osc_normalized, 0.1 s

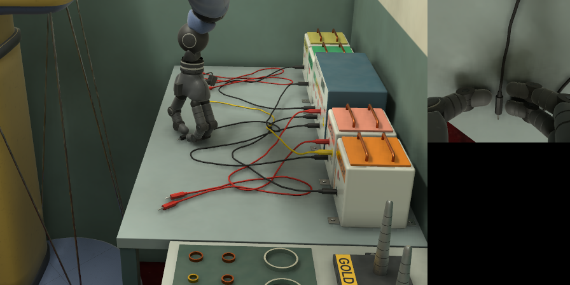R 473 -232 2, -5 -5 -100, 69 -72 0, 19, tips 0 -21 158, 15 19 158, -15 20 159. Base. Camera 605 -1704 682, -4 90 -43, 100 5 0

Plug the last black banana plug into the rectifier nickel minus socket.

[0.000, 0.000, 0.000, 0.000, 0.000, 0.000, 0.85, 0.000, 0.035, -0.020, 0.000, -0.027, -0.013, 0.000, -0.028, -0.013, 0.000, 0.000, 0.000]
